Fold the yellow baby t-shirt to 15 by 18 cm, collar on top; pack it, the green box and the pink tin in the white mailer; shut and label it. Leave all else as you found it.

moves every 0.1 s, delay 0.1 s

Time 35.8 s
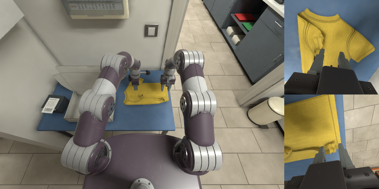C558 R542690377500599486600500502037e544583337 L488690383500600500498500600039e473585333 E500558

B508501500
B509500500
B509500500
B509501500
R500499498 B510501500
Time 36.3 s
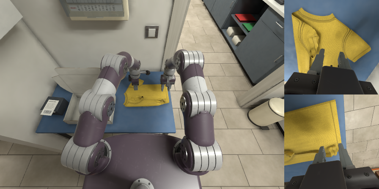C558 R542690377500599486600500502037e544583337 L488690383500600500498500600039e473585333 E500558

B509501500
B507501500
B505500500
B504500500
hold
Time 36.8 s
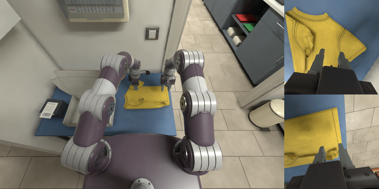C558 R542690376500599486600500502037e544583336 L488690382500600500498500600039e473585333 E500558

hold
hold
hold
hold
hold
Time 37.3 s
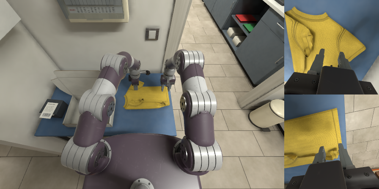C558 R542690377500599486600500502037e544583336 L488690383500600500498500600039e473585333 E500558

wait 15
R498499499 L498499498 B500500499
R496499500500499500500 L496499498500499500500 B501500496
R494499500500498500500 L493499497500498500500 B501501492
R492499500500498500500 L491500496500498500500 B502501490
R489499500500498500500 L489499495500498500500 B502501487
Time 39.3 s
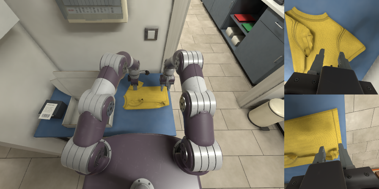C558 R540690377501599485600500503037e543583336 L486690382500600500497500600039e472585333 E500558

R487499501500497500500 L487498495500497500500 B503502485
R486499500500496500500 L485499494500496500500 B503502482
R484499500500496500500 L483500494500496500500 B504502480
R483499500500496500500 L483499492500496500500 B504502479
R483499501501496500500 L483499492500496500500 B504502479
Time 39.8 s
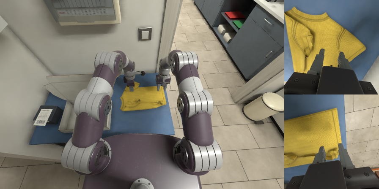C558 R533690377502599485600500509037e539584336 L479690380500600500491500600039e468582333 E500558

R482499500501496500500 L482499492500496500500 B504502478
R482499499500496500500 L482499491500495500500 B504502478
R482499499500496501500 L483499491500495501500 B503502478
R483499499500496501500 L483499491500496501500 B503502479
R485499498500496500500 L485499490500497500500 B504502480
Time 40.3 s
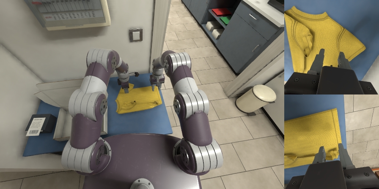C558 R523690378503599486598500518037e532586335 L468690375500600500481500598039e462577332 E500558

R486499498500496500500 L486499492500497500500 B504502481
R488500499500497500500 L488499494500497500500 B503502484
R490499499500497500500 L490499494500497500500 B502502487
R492498498 L492499493 B502501489
R494499498500499500500 L495499494500498500500 B501500491
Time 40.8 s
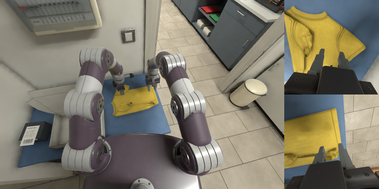C558 R516690377504599486597500524037e528587335 L462690371500600501476500597039e458575331 E500558

R496500499500499500500 L497499497 B501500495
R499499499
hold
hold
hold
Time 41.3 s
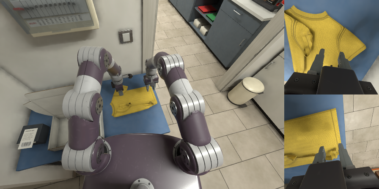C558 R515690377504599486597500525037e527587335 L460690371500600500475500597039e457575330 E500558

hold
R500500500500498500500 L500500500
R500500501500496500500 L499500501
R500500501501495501500 L499500502
R500500501501495501500 L499500502
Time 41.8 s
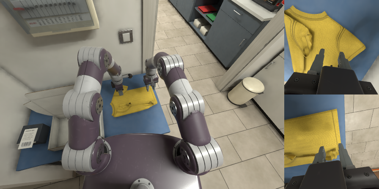C558 R515691378504599487595500530037e527588335 L460691371500600500475500597039e457576331 E500558

R501501501500494500500 L499501502
R501501501500494500497 L499501502
R500501502501493501500 L499501503
R500501502501492501500 L499501503
R500501502500491501500 L499501504
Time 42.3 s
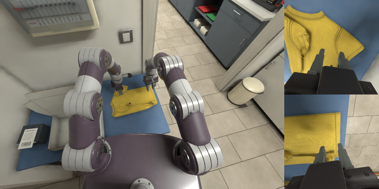C558 R515692379505599488592501540034e527589335 L459691373500600500475500597039e457577331 E500558

R500501503501490501500 L498501505500500500497
R500502504501489501500 L498502505
R500503503501487501500 L498503506
R501503503501486501500 L498502507
R501502504501486501497 L497503506
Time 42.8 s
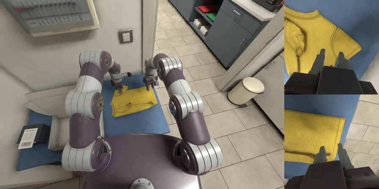C558 R515693381505599490579502561034e526591336 L458693377500600500475500597036e456581333 E500558

R500502505501486501500 L497503507
R500503505501484501500 L497503507
R500504505501483502500 L497503508
R500503506501483502500 L497503509501500500497
R500503506501483501500 L497503508
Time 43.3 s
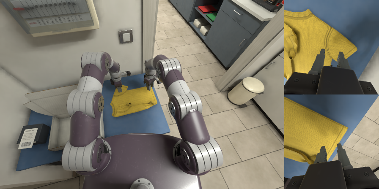C558 R514695385505600492559503580031e526594337 L457695381501600500475500597035e455584335 E500558

R500504505502483501500 L497503508
R500504505502483502497 L497503509
R500504505501483502500 L497504508
R500503505501484501500 L497503508
R500503505501485501500 L497503508500500501497
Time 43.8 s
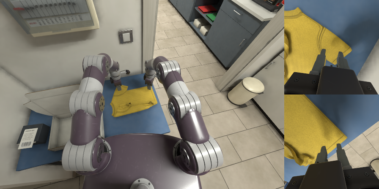C558 R514698388504600495530503595028e527597337 L455698386501600500475500597033e453590337 E500558

R499503505501485501500 L497503508
R500503505501485502500 L498503507500499500500
R500502504501486502500 L498503506
R500501504501488501497 L498502505
R500502503501489501500 L498501505
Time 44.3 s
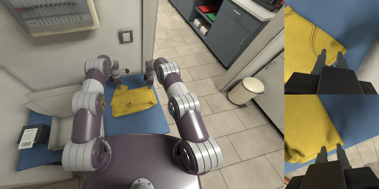C558 R514700391502600498503502600028e527601338 L453700391500600500474500597030e453595338 E500558

R500502502501489501500 L498501505
R500501503501490501500 L498501504
R500501502501492501500 L499501504
R500501501501493500500 L499501503
R500501501501493500500 L499501503
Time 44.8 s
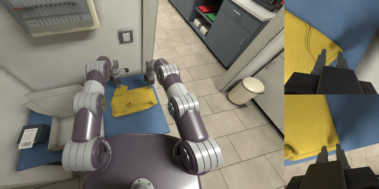C558 R514701393501600499484501599025e528603338 L452701394500600500474500597030e452599339 E500558

R500501501500494501500 L499501502
R500500501500495501500 L499500502
R500500501501495500500 L500500501
R500500500501496500500 L500500500
hold
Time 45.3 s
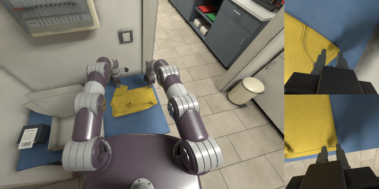C558 R513702394500600500473500596025e528605339 L451702395500600500474500597030e451602339 E500558

R501499499 L500499500
hold
hold
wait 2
R501499498 L501498498
hold
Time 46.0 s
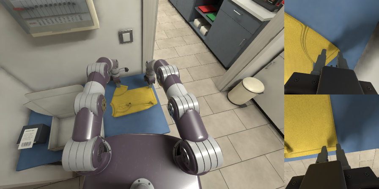C558 R513702394500600500473500596025e528605339 L451702396500600500474500597030e451603340 E500558

L501499498
hold
hold
R501499499500499500500 L501499499
R501501499 L501501499
R501503500 L501503500
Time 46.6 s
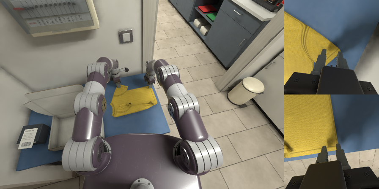C558 R514702394500600500472500596025e528605339 L452702395500600500474500597030e452602340 E500558

R501504500 L501504500
R502505500 L501504500
R502504500500500501500 L501504500
R501504500 L501504500
R501504500 L501504501
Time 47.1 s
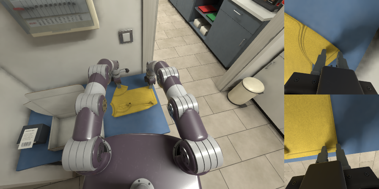C558 R514705395500600500472500596025e528609339 L452705396500600500474500597030e452606340 E500558

R501503499 L501504500
R501501499
hold
hold
hold
R500500499 L500500499
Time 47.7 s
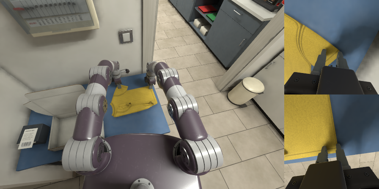C558 R514707395500600500472500596025e529610339 L452707396500600500474500597030e452608340 E500558

R500502499 L500501499
R500502498 L500502499
R501502498500500500497 L500502499
R501502499500500500509 L500502498500501500497
L501502498
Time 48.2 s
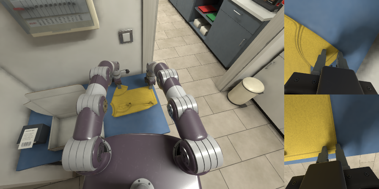C558 R514708395500600500472500596023e528611339 L452708397500600500474500597030e452609340 E500558

R500502498 L501503499
hold
R501503498 L500502498
R501503498500500500495 L500502498500499500495
hold
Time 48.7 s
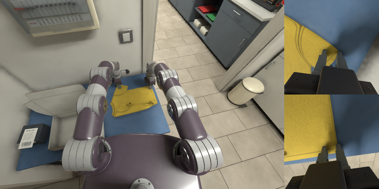C558 R514708396500600500472500596024e528612340 L452708397500600500475500597023e452609341 E500558

R501503497500500500495 L501502497500500500494
R501502496 L501502496
R501502496500500500496 L501502495499500500496
R501503496 L502502494
R501503496500500500497 L502503495500500501496
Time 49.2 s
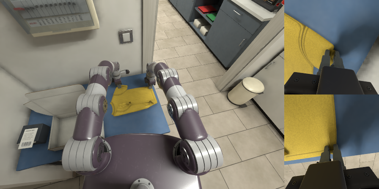C558 R514708395500600500472500596012e528610340 L452708396500600500474500597013e452608340 E500558

R501502495 L501502495
R501502495499500501497 L501502495499500500497
R501503495 L501503494
R501503496500500500500 L501503494
R501502496 L501502495
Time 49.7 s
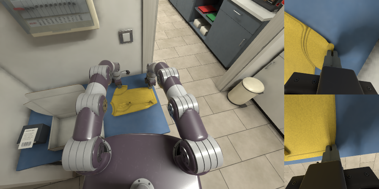C558 R515708394499600500472500596004e529609339 L453708395500600500474500597004e452607340 E500558

hold
R501503497499500500490
hold
hold
R501503497500500500500
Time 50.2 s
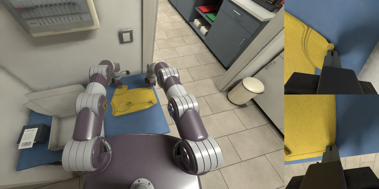C558 R515708394500600500472500596004e529609339 L453708394500600500474500597004e453606340 E500558

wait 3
R501502498 L500503497
hold
R501503497 L500502497
hold
hold
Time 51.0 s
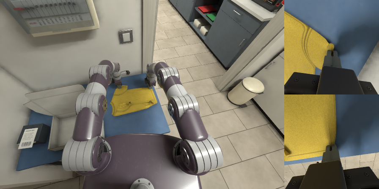C558 R515708393500600500472500596004e528608339 L453708394500600500474500597004e453606340 E500558

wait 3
R501502498
hold
R501503498
hold
L500503498
hold
hold
L500502497
hold
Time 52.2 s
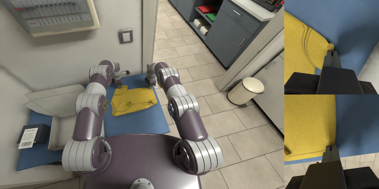C558 R515708394500600500472500596004e529608340 L453708394500600500474500597004e453606340 E500558

hold
hold
R501502497 L500503498
hold
R501503498 L500502498
hold
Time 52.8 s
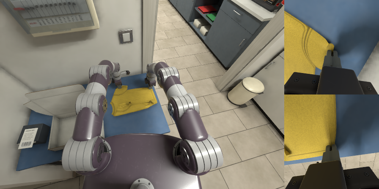C558 R515708393500600500472500596004e528608339 L453708394500600500474500597004e452606340 E500558

hold
hold
hold
hold
R501502498
hold
L500503498
R500503498
L500502498
hold
hold
R501502498
hold
hold
R501503498
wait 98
R501501498502500500500 L501495494501500500500
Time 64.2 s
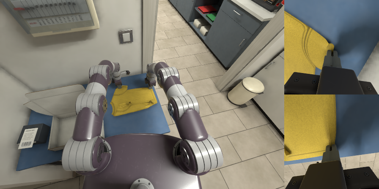C558 R515708393500600500472500596004e529608340 L453708394500600500474500597004e453606340 E500558

R501499497504500501500 L502488491502500500500
R501497495505500501500 L503483490502500500500
R502495495505500501500 L503482489502500500500
R501494495505500502500 L503484487502500499500
R501495495505501502500 L504485486502500499500
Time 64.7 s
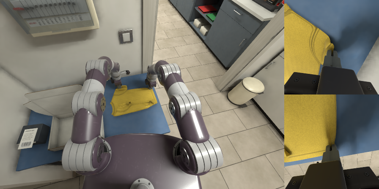C558 R515706392498600508472492596004e529600338 L454701389500600504474496597004e453592337 E500558

R501495496506501501500 L504486485502500500500
R502495496506500501500 L504488484502500500500
R502495495505500501500 L504489483502500499500
R501496495505500501500 L505489482
R501497494505500501500 L505490482502500500500
